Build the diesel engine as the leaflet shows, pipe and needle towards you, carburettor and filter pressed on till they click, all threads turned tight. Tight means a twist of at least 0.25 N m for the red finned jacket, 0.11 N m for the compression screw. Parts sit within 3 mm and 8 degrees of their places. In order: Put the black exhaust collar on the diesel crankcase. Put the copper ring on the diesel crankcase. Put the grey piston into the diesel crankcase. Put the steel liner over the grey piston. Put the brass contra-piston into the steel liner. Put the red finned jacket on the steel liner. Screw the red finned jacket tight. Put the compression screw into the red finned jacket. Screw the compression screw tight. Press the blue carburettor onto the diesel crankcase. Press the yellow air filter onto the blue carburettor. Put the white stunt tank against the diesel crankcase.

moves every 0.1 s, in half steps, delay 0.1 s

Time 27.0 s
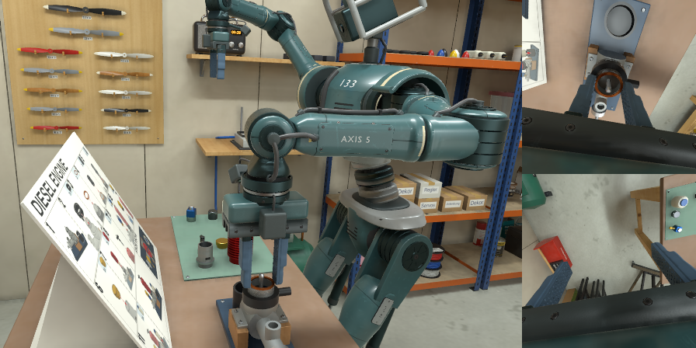C515 R468511571500600501530501405110e516466627 L504575383500600500596500529038e578521397

hold
hold
L499498504500502500500
L496490517500506500500
L491482535500510500500
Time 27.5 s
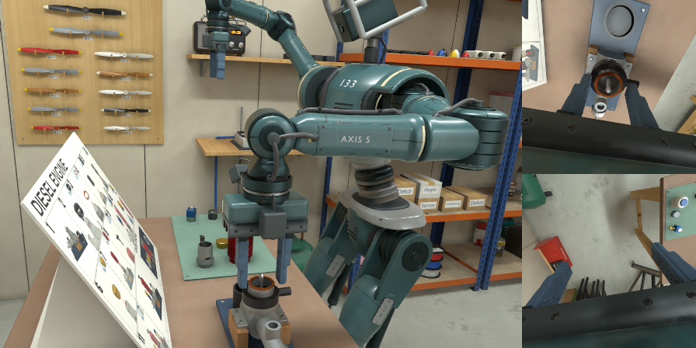C515 R468511571500600501530501405110e516466627 L504575383500600500596500528048e578521397

L485480560500516500500
L480484579500520500500
L476490593500522500500
L474494601500524500500
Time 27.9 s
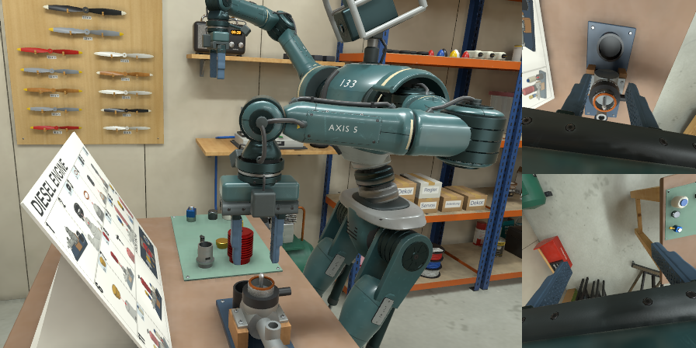C515 R468511571500600501530501405110e516466627 L501571395500600500598500517048e577520397

L473498605500526500500
L473502605500528498500e452496509
L473504605502526499500e446494511
L473506605502526500500
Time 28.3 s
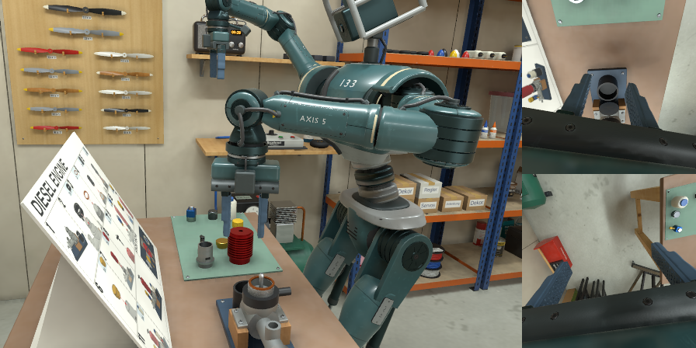C515 R468511571500600501530501405110e516466627 L495571417500600499600500498048e568521398

L475508605500526500500
L473508605500526500500
L474512603502526500500
L474514603502526500500e429500536
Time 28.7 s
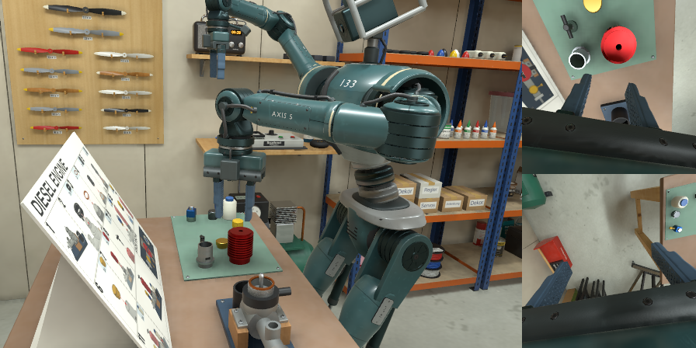C515 R468511571500600501530501405110e516466627 L489572440500600499598500479048e554521403

L474516603500526500500
L472516602500526500500
L474520603502526500500
L474522601502526500500
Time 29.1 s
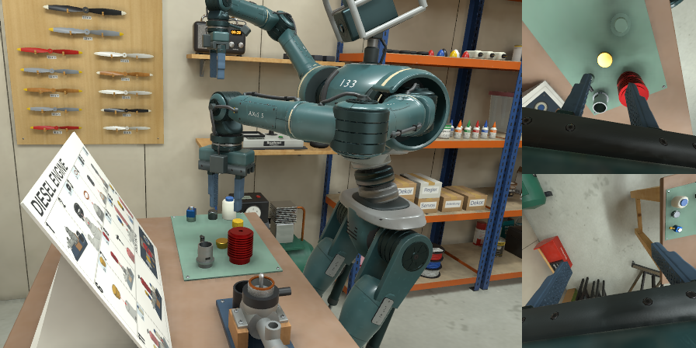C515 R468511571500600501530501405110e516466627 L484575463500600499592499460048e538522412

L474524601500526500500
L474526601500526500500e436512572
L474530601501526502500e444512572
L474532594501526502500e450516576
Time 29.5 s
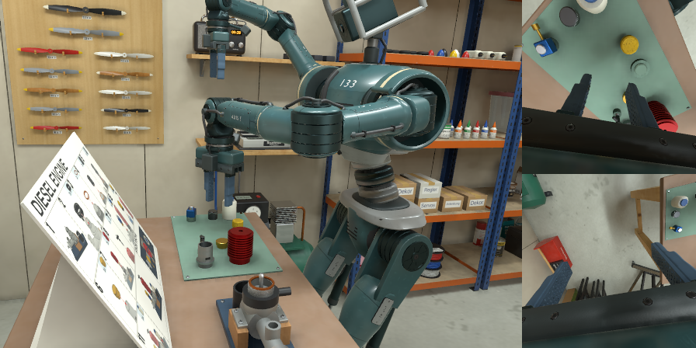C515 R467511571500600501530501405110e516466627 L478581485501600500582499443048e524525426

L478532579500522500500e459516570
L484530564500518500500e471514557
L489526545501514502500
L494522525501510502500
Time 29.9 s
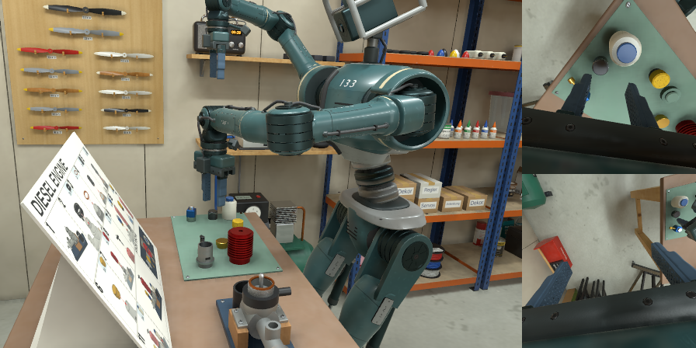C515 R467511572500600501530501405110e516466627 L473587503501600500571499430048e515528441

L497512512
hold
hold
L501506496500500500489
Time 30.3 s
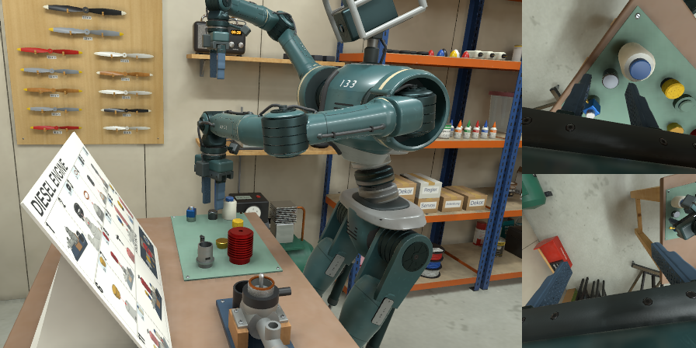C515 R467511571500600501530501405110e516467627 L472591507500600500568500427048e514530444

L501516496
L501524496
L500528498
L500524500
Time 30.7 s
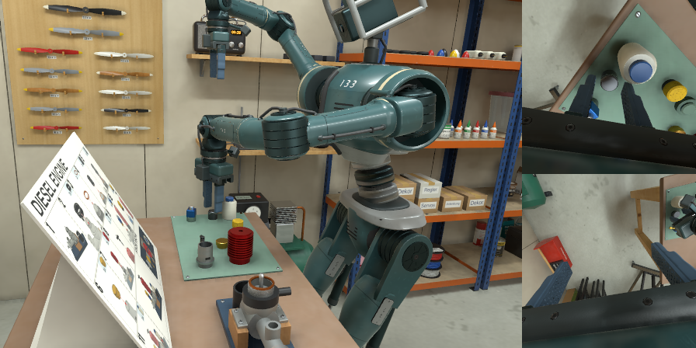C515 R468511571500600501530501405110e516467627 L472593506500600500568500426037e514532444

L500518502
L500508500
hold
L500500500
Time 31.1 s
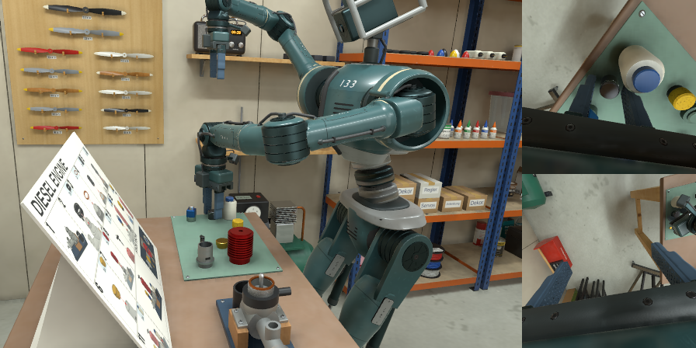C515 R467511571500600501530501405110e516467627 L472597506500600500568500426037e514534444

hold
L500500500500500500463
hold
hold
hold
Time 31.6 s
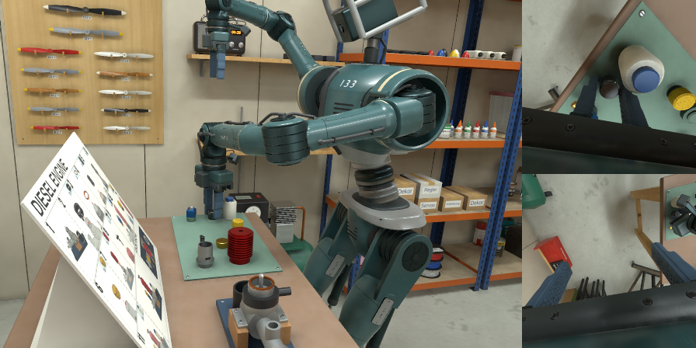C515 R468511571500600501530501405110e516467627 L472597506500600500568500426025e514534444

L500498500
L500486500
L500468500
L500450498500498500500
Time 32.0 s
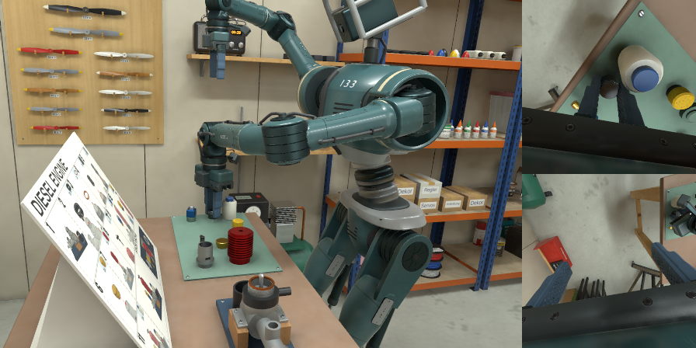C515 R467511571500600501530501405110e516467627 L472596506500600500568500427023e514534444

L502438490500496498500
L511444457500488498500e514468462
L519456424500478500500e531468434
L524466405500474500500
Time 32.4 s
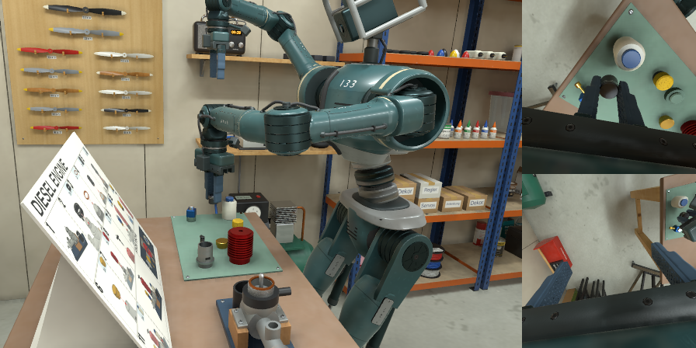C515 R467511572500600500530500405110e516466627 L474585502500600500571500430023e515528439

L525472401500474498500
L525476401499474498500
L527480404498476500500
L525480403500476500500
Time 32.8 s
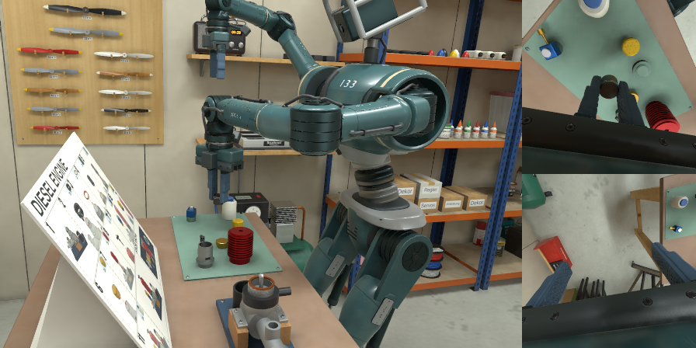C515 R467511571500600501530500405110e516467627 L479578481500600500583500445023e527524423

L525480401500474500500
L525482401500474500500e569488447
L525482401499474498500e568482453
L525482401499474498500
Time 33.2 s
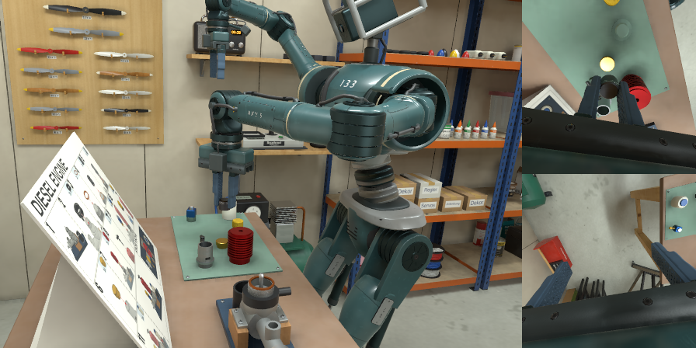C515 R467511571500600500530500405110e516466627 L484574459499600500592501462023e541522410

L525482401500474500500
L525484401500476500500
L526484399498474500500
L524486399498474500500
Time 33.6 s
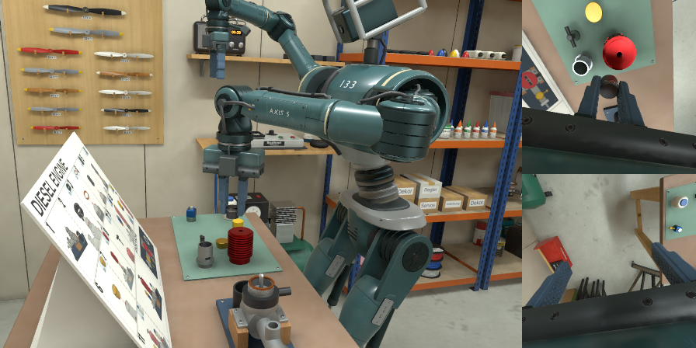C515 R468511571500600501530501405110e516467627 L490570438500600501598500480023e556520402

L523486401500474500500
L525486401500474500500e552490489
L526488399498476500500
L524488399498476500500
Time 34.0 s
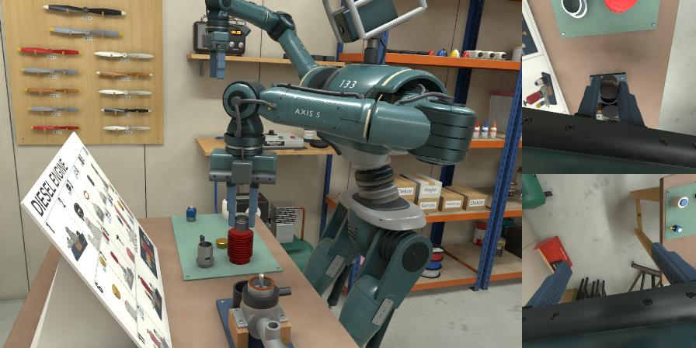C515 R468511571500600501530501405110e516467627 L496567416500600501600500500023e569519398

L523490401498474500500
L523494409500476500500
L522498421500480500500
L516502436498484500500
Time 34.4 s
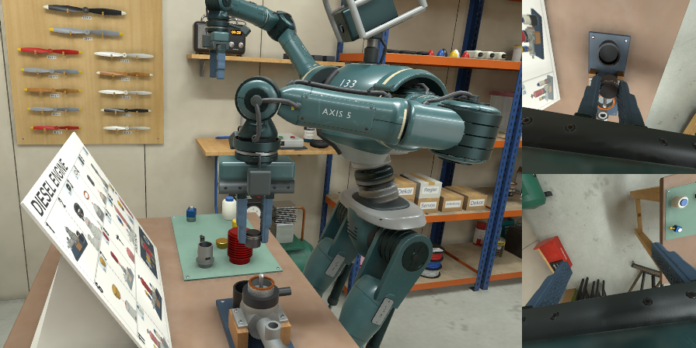C515 R467511571500600501530501405110e516466627 L501565395500600501598500518023e576519397

L513506450498488500500
L508512467498492500500
L504518484500494502500
hold
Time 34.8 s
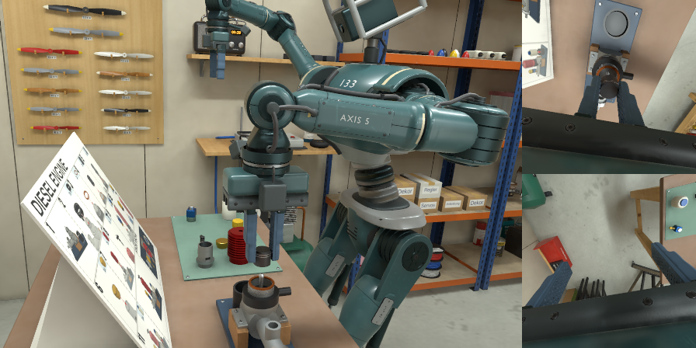C515 R467511571500600501530501405110e516466627 L504566383500600500596500528023e578520397

L500504500500500500500
hold
hold
L498502500
L498504500
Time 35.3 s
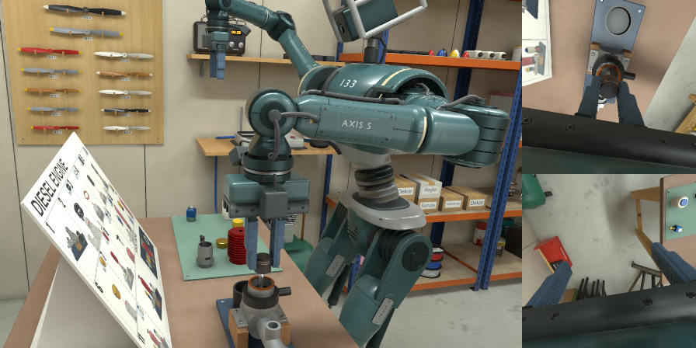C515 R467511571500600501530501405110e516466627 L505568383500600500596500529023e578520397

L500506500
L500510500
L500512500
L500510500
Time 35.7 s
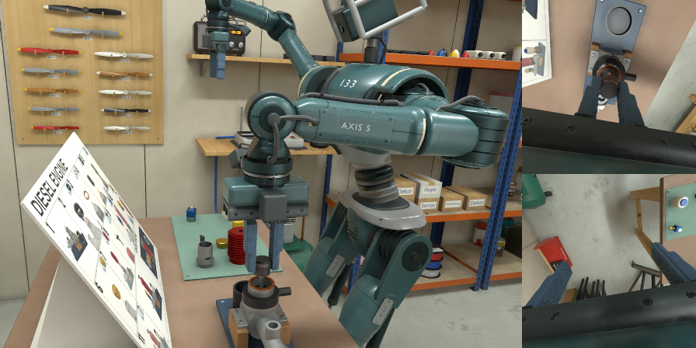C515 R468511571500600501530501405110e516466627 L504569383500600500596500529023e578520397

L500510500
L500510500
L500512500
L500512500
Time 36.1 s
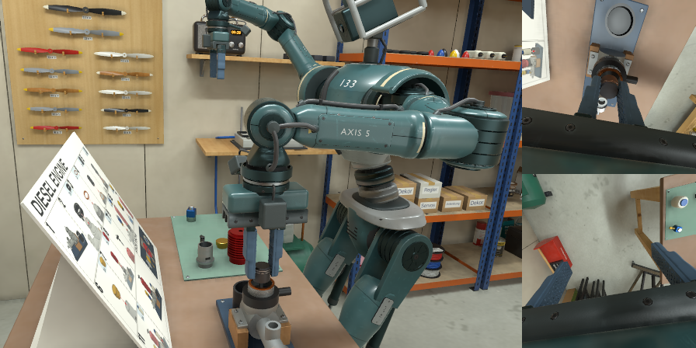C515 R468511571500600501530501405110e516466627 L504572383500600500596500529023e578521397

L500508500
L500500500
hold
hold
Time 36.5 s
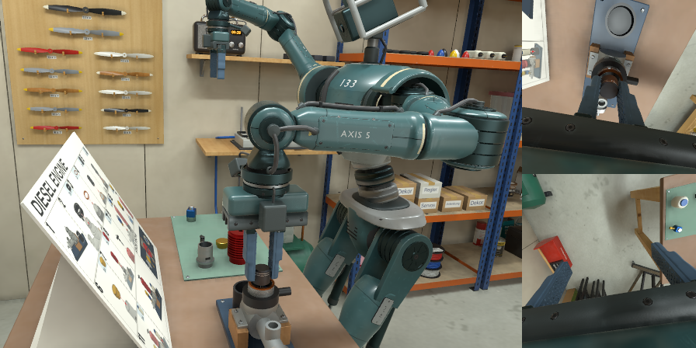C515 R468511572500600501530501405110e516466627 L504572383500600500596500529023e578521397

hold
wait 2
L500500500500500500519
hold
hold
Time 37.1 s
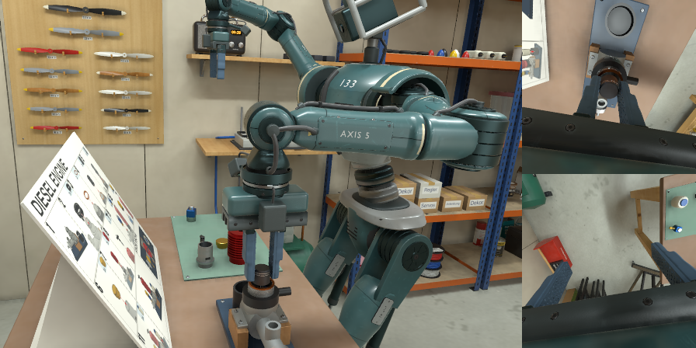C515 R468511571500600501530501405110e516466627 L504572383500600500596500529030e578521397

hold
L499496506
L492488516
L483486535
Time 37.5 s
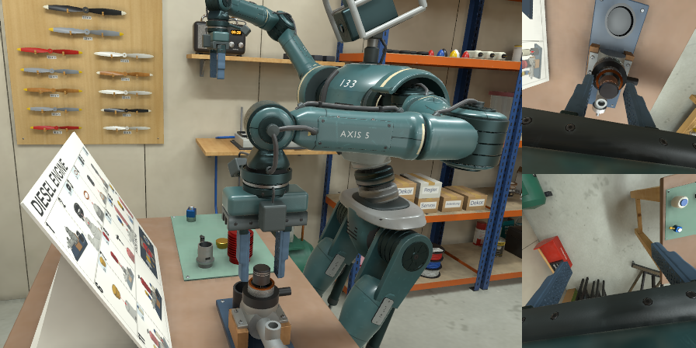C515 R468511571500600501530501405110e516466627 L504572383500600500596500529042e578521397

L474492555
L465500572
L460506583
L459512589
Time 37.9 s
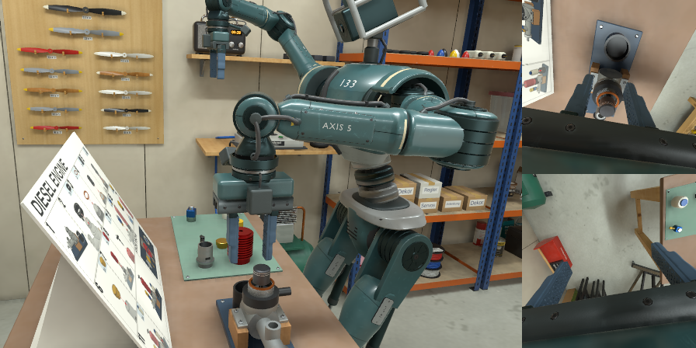C515 R468511571500600501530501405110e516466627 L499570394500600500596500529042e574521397

L456514590
L457516588e447504513
L457520588e444504517
L457522588e441504520
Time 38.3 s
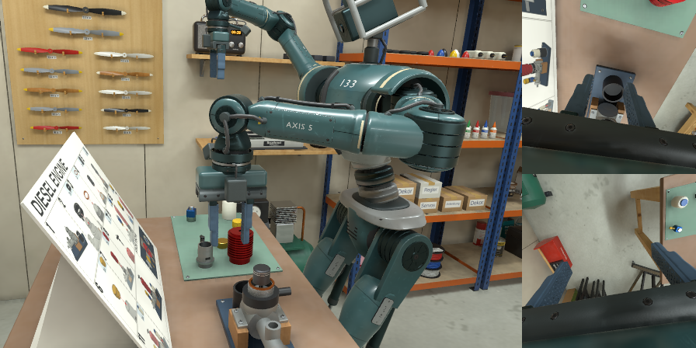C515 R468511571500600501530501405110e516466627 L489573413500600500596500529042e563523400

L459526587500502500500
L461526581
L466528568
L475528551
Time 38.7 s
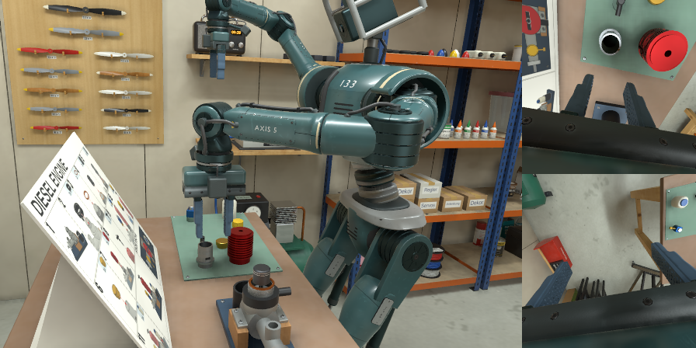C515 R467511571500600501530501405110e516467627 L480579432500600500596500528042e550525405

L485526533
L491520518
hold
L500502502
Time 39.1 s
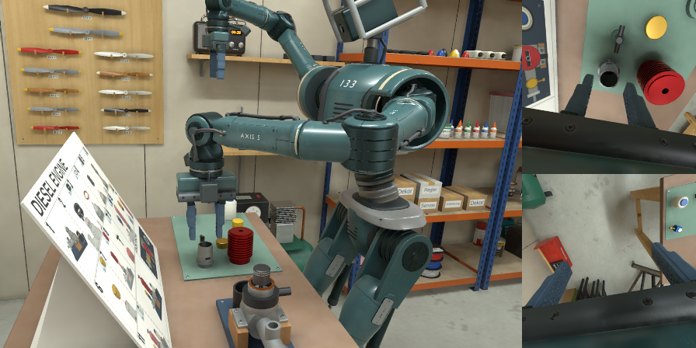C515 R467511571500600501530501405110e516467627 L476584440500600500596500528042e544528408

hold
hold
L500506498
L501514496
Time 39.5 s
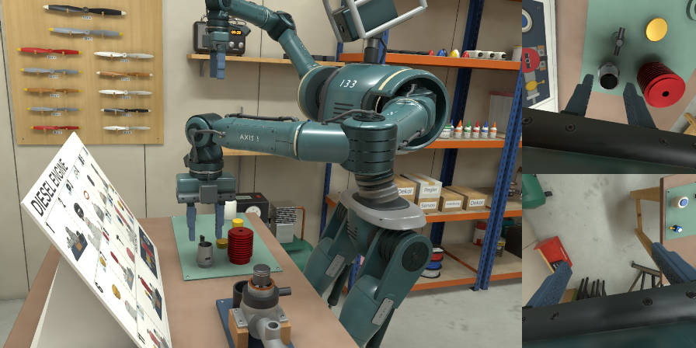C515 R468511571500600501530501405110e516467627 L476584441500600500596500528042e544528408

L502524499
L502528500
L500528500
L500524500
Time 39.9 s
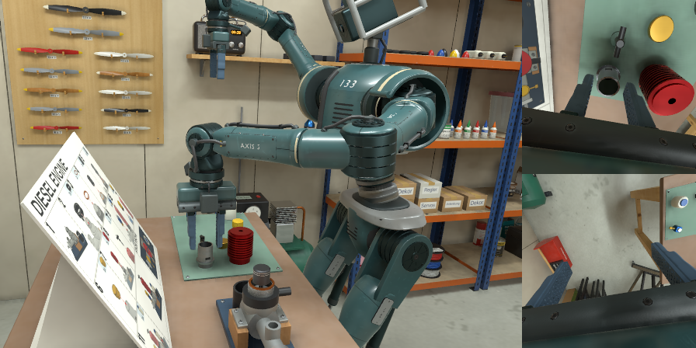C515 R468511571500600501530501405110e516467627 L476590440500600500596500528042e544530408

L500520500
L500514500
hold
L500502500
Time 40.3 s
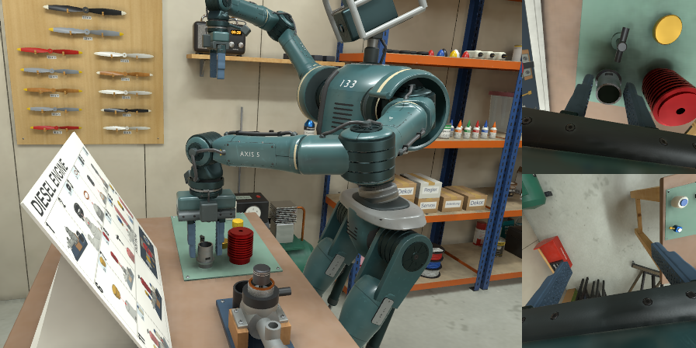C515 R468511571500600501530501405110e516467627 L476593440500600500596500528042e544532409

hold
hold
L500500500500500500460
L500500500500500500460
L500500500500500500464
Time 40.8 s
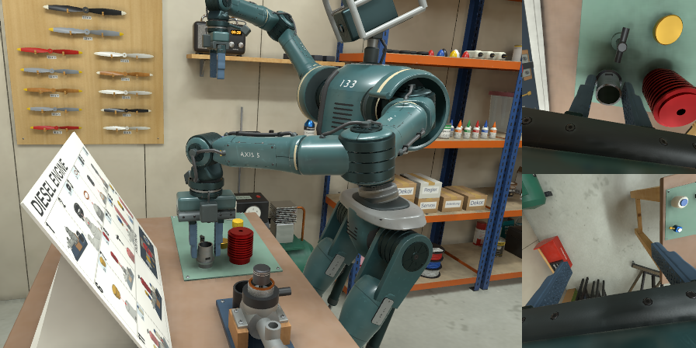C515 R468511571500600501530501405110e516467627 L476594440500600500596500528032e544532409

hold
L500498500
L500484498
L504468493e506480493
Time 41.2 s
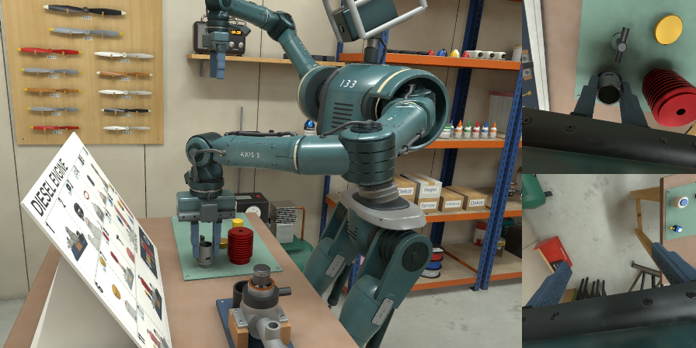C515 R467511571500600501530501405110e516467627 L476593440500600500596500528029e544532409

L510456476
L521448458
L528442439
L535438426
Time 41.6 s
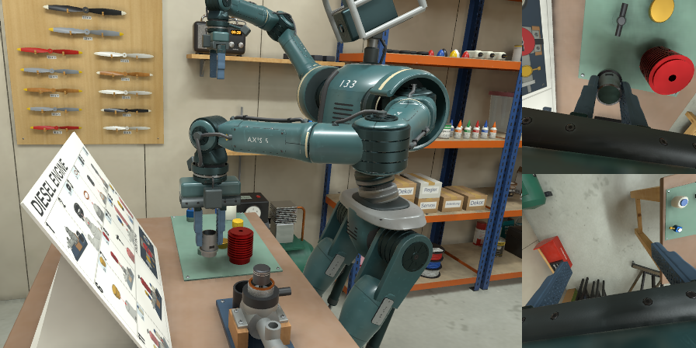C515 R467511571500600501530501405110e516467627 L480583433500600500596500528029e548527406

L540440417
L540444415
L541448413
L541450411500498500500e550480484
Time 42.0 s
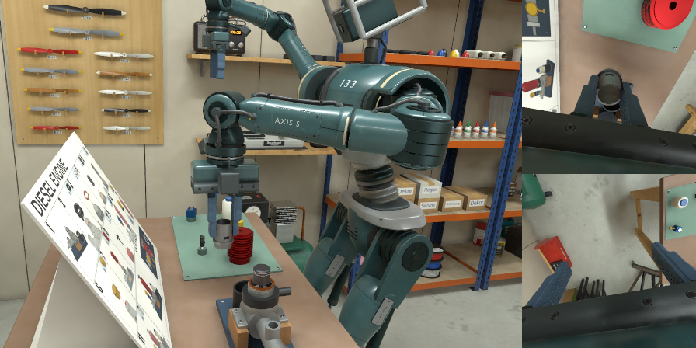C515 R468511571500600501530501405110e516467627 L488571416500600500596500528029e560523401

L544456410e551482488
L544460410e546486491
L540468417e534488494
L535476426
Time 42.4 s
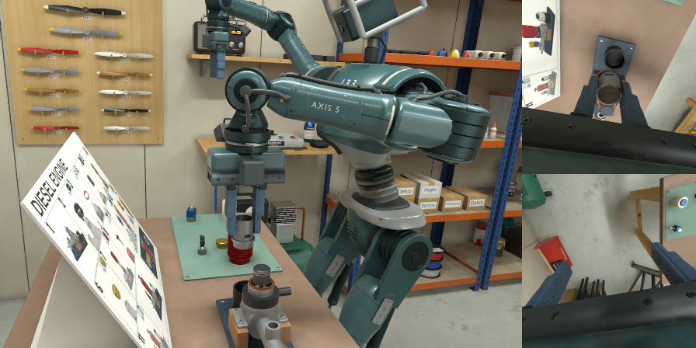C515 R468511571500600501530501405110e516466627 L498561396500600500596500529029e571519398

L528488437
L523498450
L514512469
L508520485
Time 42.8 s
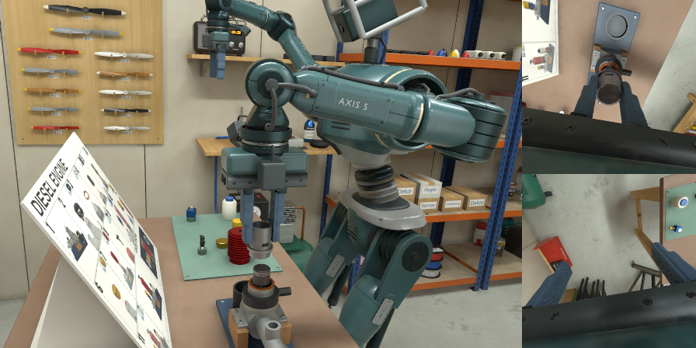C515 R468511571500600501530501405110e516467627 L504559384500600500596500529029e576518397

L503514497
hold
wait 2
L500502500
L500506500
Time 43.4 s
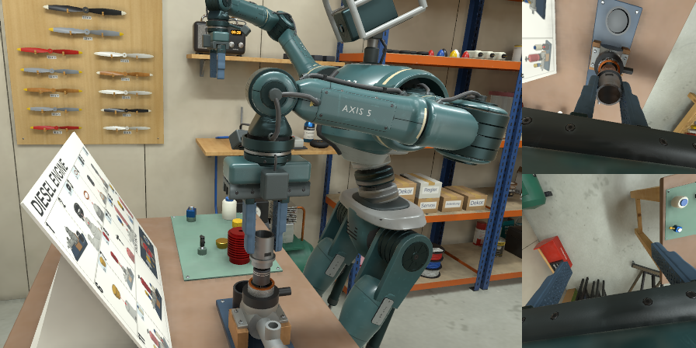C515 R468511571500600501530501405110e516467627 L504562383500600500596500529029e577519397

L500510500
L500510500
L502510500
L502510500
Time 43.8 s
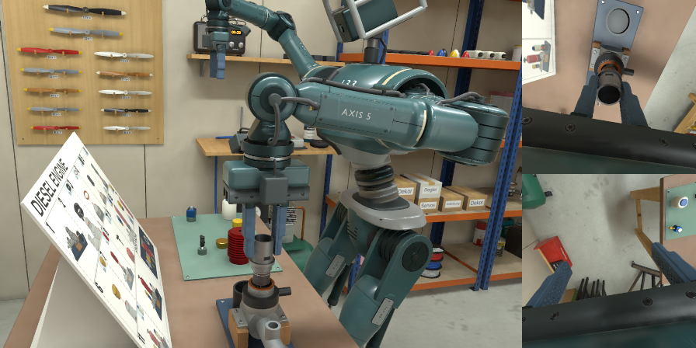C515 R467511571500600501530501405110e516467627 L504564383500600500596500529029e577519397

L500512500
L498510500
L500510500
L500510500
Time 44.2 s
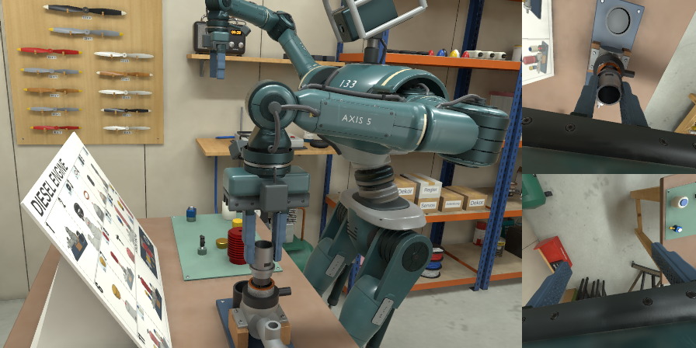C515 R467511571500600501530501405110e516467627 L504566383500600500596500529029e578520397

L500512500
L500512500
L500510500
L500510500
